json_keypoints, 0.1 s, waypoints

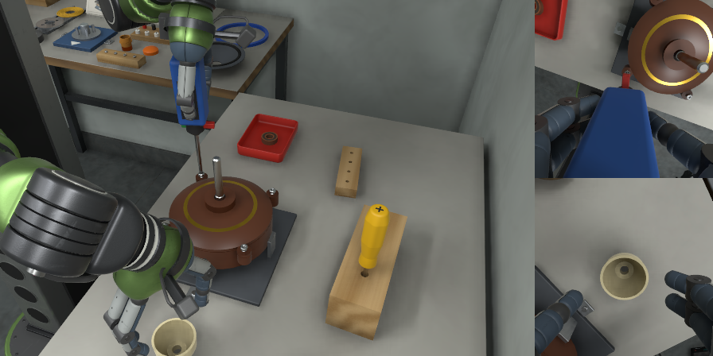R 435 -300 87, 0 0 -100, -51 -86 0, 76, tips 0 -47 146, 12 46 147, -12 46 146. L 355 -33 229, -11 3 -99, 25 -97 -6, 35, tips 0 24 143, 12 -28 146, -12 -28 146. Base. Camera 652 -562 597, -24 71 -66, 95 32 0
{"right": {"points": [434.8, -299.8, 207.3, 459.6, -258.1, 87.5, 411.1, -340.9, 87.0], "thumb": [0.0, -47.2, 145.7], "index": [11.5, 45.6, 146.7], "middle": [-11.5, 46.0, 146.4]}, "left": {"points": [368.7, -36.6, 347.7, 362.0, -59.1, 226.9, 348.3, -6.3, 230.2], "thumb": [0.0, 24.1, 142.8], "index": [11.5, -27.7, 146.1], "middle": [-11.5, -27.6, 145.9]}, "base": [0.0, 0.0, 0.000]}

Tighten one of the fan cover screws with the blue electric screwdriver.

{"right": {"points": [434.7, -300.6, 206.6, 459.7, -258.3, 86.9, 411.3, -341.9, 86.3], "thumb": [0.0, -47.5, 145.7], "index": [11.5, 45.9, 146.7], "middle": [-11.5, 46.4, 146.4]}, "left": {"points": [369.3, -35.7, 339.3, 360.1, -50.7, 218.9, 350.0, -11.8, 221.5], "thumb": [0.0, -14.9, 120.8], "index": [11.5, 9.1, 130.9], "middle": [-11.5, 8.4, 131.0]}, "base": [0.0, -0.3, 0.000]}
